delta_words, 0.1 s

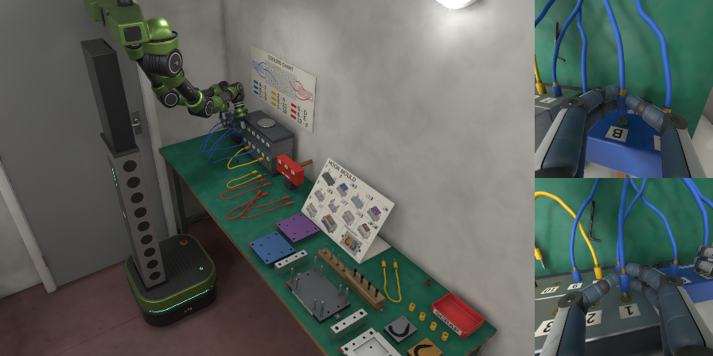R -172 1155 2128, -12 99 11, -53 -16 83, 7, tips 0 -12 142, 12 10 146, -12 13 147. L -269 1201 2281, 7 97 -25, -46 25 85, 7, tips 0 10 142, 12 -13 146, -12 -15 146. Base. Camera 2150, 0 57 82, 100 1 0

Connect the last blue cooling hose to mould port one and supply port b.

R right 13 up 1 away 9 tipaway 0 close 7t500528484i500474485m500473486 L right 14 up 1 away 8 tipaway 0 close 7t500479488i500520491m500522490 B500500500
